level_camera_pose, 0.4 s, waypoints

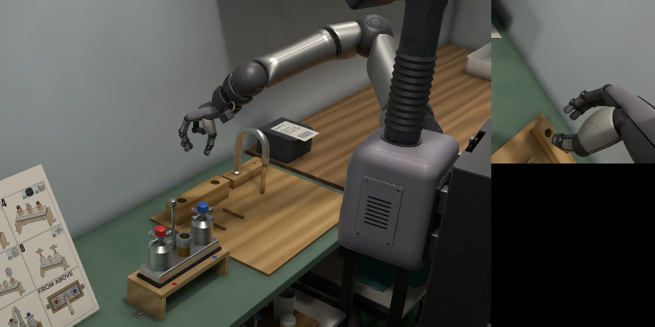R -53 694 1450, -2 100 1, -90 -2 44, 30, tips 12 18 105, 20 60 106, 6 61 105, -8 34 55. Base. Camera 928, 3 45 89, 100 -7 0
R487673613498600501410498544030t500500500i500500500m500500500r500500500 B500500500

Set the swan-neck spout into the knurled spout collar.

R499676638499600500401499490030r500500499
